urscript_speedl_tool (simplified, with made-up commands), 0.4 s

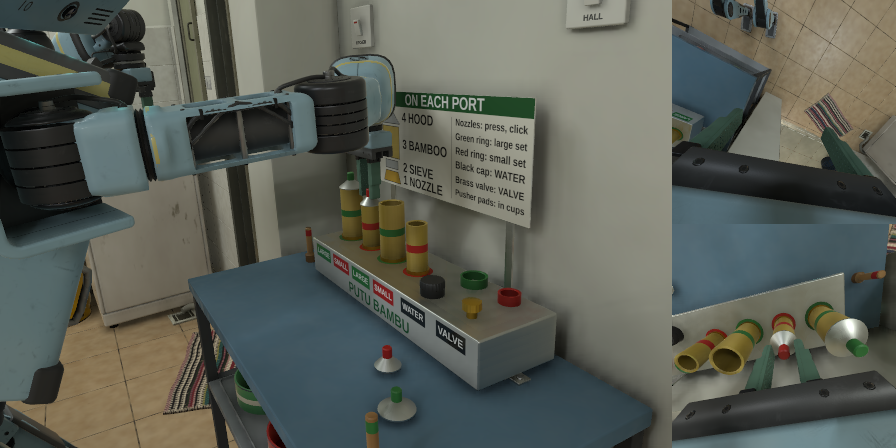R 50 260 1023, 0 100 0, -45 0 89, 28. L -450 117 1199, 0 100 1, -66 -1 75, 110. Base. Camera 463, -2 30 95, 100 7 0

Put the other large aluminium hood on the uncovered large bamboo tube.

right: speedl(in_tool([0.007, -0.014, -0.066, 0.00, 0.00, 0.00]), a=5)
right: rq_move(189)
left: speedl(in_tool([0.000, 0.000, 0.000, 0.00, 0.00, 0.00]), a=5)
left: rq_move(0)
set_base([0.000, 0.000, 0.000])
